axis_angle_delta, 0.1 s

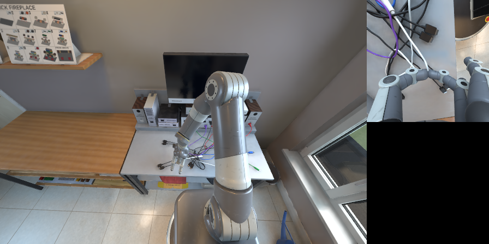R 434 155 74, -1 8 -100, -93 37 3, 0, tips 0 -10 158, 30 95 176, 0 9 161, -30 94 176. Base. Camera 19 154 921, 68 -3 -74, -4 -100 0

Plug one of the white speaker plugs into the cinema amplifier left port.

position: 1.1 2.0 1.0; rotation: -0.01 0.01 -1.00 2.5; gripper: 0.0; thumb: 0.0 1.3 -0.9; index: 0.0 0.1 0.0; middle: 0.0 -2.2 -1.5; ring: 0.0 0.1 0.0
base: 0.0 0.0 0.0
